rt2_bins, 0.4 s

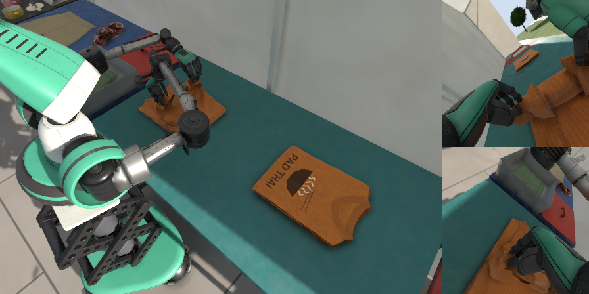R 431 114 136, 3 -23 -97, -11 97 -23, 1, tips 15 35 124, 22 50 126, 4 51 127, -13 49 122, -28 49 109. L 633 141 135, 5 -35 -93, -12 93 -36, 1, tips 18 -42 123, 29 -58 125, 4 -58 126, -13 -53 122, -27 -54 109. Base. Camera 70 -755 902, 39 50 -77, 75 -66 -5

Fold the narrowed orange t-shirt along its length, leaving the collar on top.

0 124 162 98 115 126 128 255 128 128 128 128 128 128 128 128 128 128 128 128 128 128 128 123 162 98 123 128 128 255 128 128 128 128 128 128 128 128 128 128 128 128 128 128 128 128 128 128
